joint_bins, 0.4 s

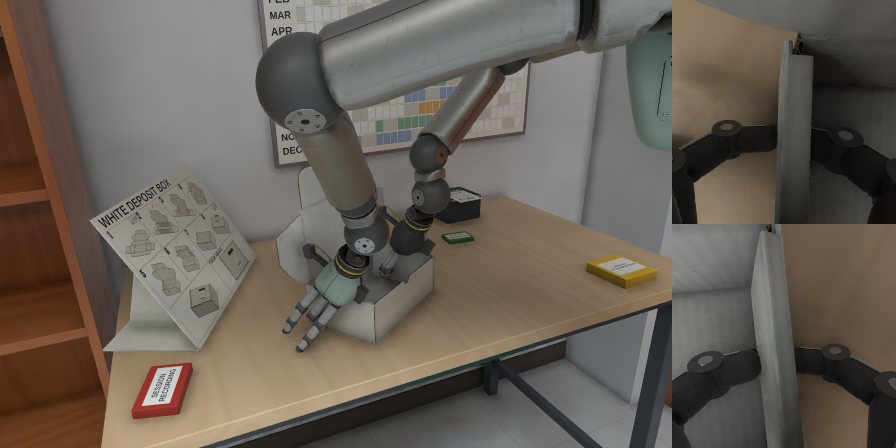R joints 80 13 -127 86 -49 -36 -108, 574 -108 27, 47 -11 -88, -1 -99 12, 12, tips 0 -22 129, 23 102 129, 0 7 131, -23 103 129. L joints 77 25 -125 89 -33 -37 -123, 585 133 19, 49 -1 -87, -1 -100 1, 5, tips 0 12 127, 23 -78 145, 0 -10 129, -23 -89 140. Torso joints 854. Base. Camera 46 733 511, 59 -72 -35, -78 -62 -6

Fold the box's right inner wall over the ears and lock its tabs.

128 128 128 128 128 128 128 0 128 140 122 128 122 133 128 115 116 128 122 133 128 128 128 128 128 128 128 0 128 128 128 128 128 128 128 128 128 128 128 128 128 128 128 128
